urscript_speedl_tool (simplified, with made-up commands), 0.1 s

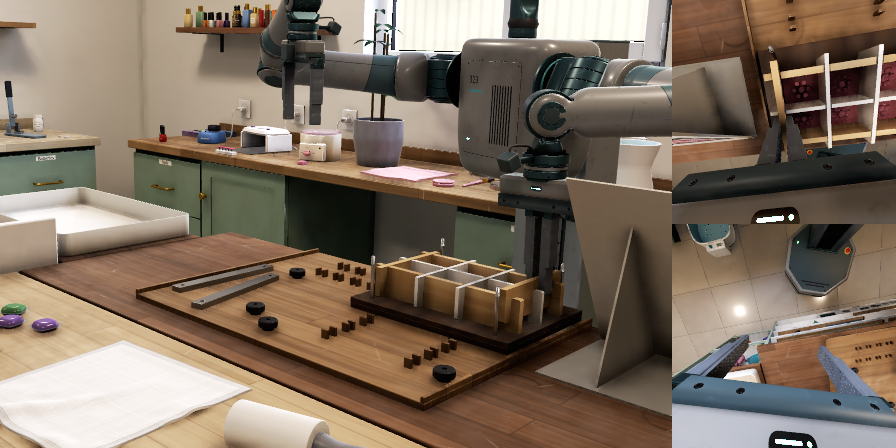R -73 151 1836, 0 100 0, 46 0 -89, 128. L 317 345 1201, 2 100 -2, -73 3 68, 9. Base. Camera 425, 1 21 98, 100 -3 0

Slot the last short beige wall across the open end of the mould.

right: speedl(in_tool([0.000, 0.000, 0.000, 0.00, 0.00, 0.00]), a=5)
right: rq_move(0)
left: speedl(in_tool([0.007, 0.007, 0.018, 0.00, 0.00, 0.00]), a=5)
left: rq_move(255)
set_base([0.000, 0.000, 0.00])
